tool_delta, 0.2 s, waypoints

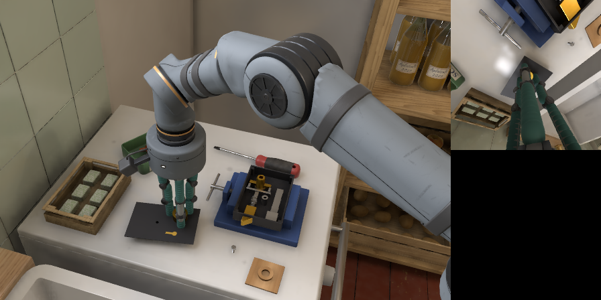R -61 677 583, 1 100 0, 93 -1 -37, 28. Camera 714, 3 66 75, 100 -4 0

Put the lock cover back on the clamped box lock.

R501501483500500500489
